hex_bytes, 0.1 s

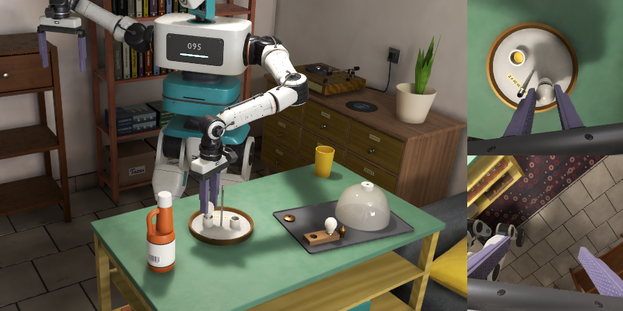R -554 539 1847, 0 100 0, -97 0 23, 128. L -32 841 1455, 0 100 0, -58 0 -82, 34. Base. Camera 914, 2 42 91, 100 -5 0

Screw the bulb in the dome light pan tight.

800800800800800800000800800800800800800C75800800800
